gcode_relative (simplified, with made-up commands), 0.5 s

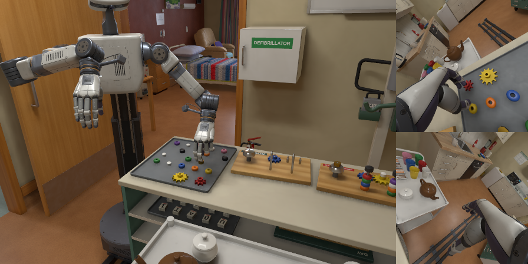R 625 21 329, 0 0 -100, 100 0 0, 96, tips 15 -12 123, 21 106 124, 4 106 125, -13 107 122, -28 104 102. L 495 371 98, 0 0 -100, -93 37 0, 36, tips 15 -22 125, 24 -72 126, 7 -72 125, -10 -40 66, -21 -39 60. Base. Camera 1531 250 640, -92 10 -39, 12 99 -2

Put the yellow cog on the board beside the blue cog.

T2 G91 G1 X10.3 Y-76.9 Z-35.5 A0.1 B0.3 C-1.3 S36.0
